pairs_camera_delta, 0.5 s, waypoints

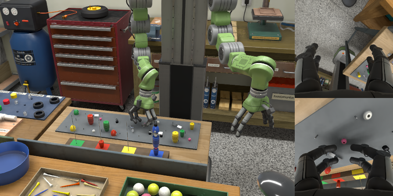R -29 128 1487, -13 94 31, 80 28 -53, 29, tips 18 -23 131, 18 23 130, -18 22 130, -18 -22 130. L 410 116 1203, 3 87 50, -95 18 -26, 126, tips 18 74 147, 18 -74 147, -18 -74 147, -18 74 147. Base. Camera 871, -2 -87 -50

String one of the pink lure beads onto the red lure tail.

R: position x=+4 y=+3 z=+6 rotation rx=+0.1 ry=+0.1 rz=-0.2 grip=-1 thumb thumb_x=+0 thumb_y=+0 thumb_z=+0 index index_x=+0 index_y=+0 index_z=+0 middle middle_x=+0 middle_y=+0 middle_z=+0 ring ring_x=+0 ring_y=+0 ring_z=+0 | L: position x=+0 y=+0 z=+0 | base forward=+0 left=+0 turn_left=+0.0
